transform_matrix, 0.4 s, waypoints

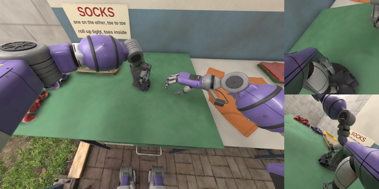R 458 -150 902, 20 37 -91, 43 80 42, 41, tips 15 19 124, 21 75 125, 4 75 125, -13 76 122. L 562 -10 856, -17 12 -98, -81 55 21, 24, tips 15 -27 124, 21 -66 125, 4 -66 125, -12 -67 122. Base. Head 0 55. Camera 166 0 1277, 57 0 -82, 0 -100 0
right matrix: -0.880 0.428 0.204 0.458 0.475 0.799 0.370 -0.150 -0.005 0.423 -0.906 0.902; gripper: 0.041; thumb: 0.015 0.019 0.124; index: 0.021 0.075 0.125; middle: 0.004 0.075 0.125; ring: -0.013 0.076 0.122
left matrix: -0.559 -0.811 -0.170 0.562 -0.829 0.547 0.119 -0.010 -0.003 0.208 -0.978 0.856; gripper: 0.024; thumb: 0.015 -0.027 0.124; index: 0.021 -0.066 0.125; middle: 0.004 -0.066 0.125; ring: -0.012 -0.067 0.122
base: 0.000 0.000 0.000
head: -0.001 0.961

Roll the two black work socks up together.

right matrix: -0.881 0.430 0.199 0.458 0.474 0.800 0.367 -0.150 -0.001 0.418 -0.909 0.901; index: 0.021 0.074 0.125; middle: 0.004 0.074 0.125; ring: -0.013 0.075 0.122
left matrix: -0.552 -0.832 -0.053 0.562 -0.834 0.551 0.035 -0.010 0.000 0.064 -0.998 0.860; gripper: 0.034; thumb: 0.015 -0.022 0.124; index: 0.021 -0.072 0.126; middle: 0.004 -0.072 0.125; ring: -0.012 -0.072 0.122
